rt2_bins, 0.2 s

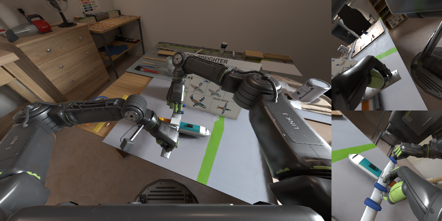R 471 -62 112, 1 -1 -100, -98 22 -1, 25, tips 15 27 124, 24 66 125, 6 67 126, -10 40 65, -21 39 59. L 278 -6 93, 0 0 -100, 26 97 0, 0, tips 15 -41 123, 24 -50 125, 6 -49 124, -10 -42 60, -22 -41 54. Base. Head 0 49. Camera 100 0 532, 65 0 -76, 0 -100 0

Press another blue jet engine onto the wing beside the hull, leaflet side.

0 128 129 130 129 130 122 188 128 128 128 128 128 128 128 128 128 128 128 128 128 128 128 128 128 128 128 128 128 255 128 128 128 128 128 128 128 128 128 128 128 128 128 128 128 128 128 128 128 128
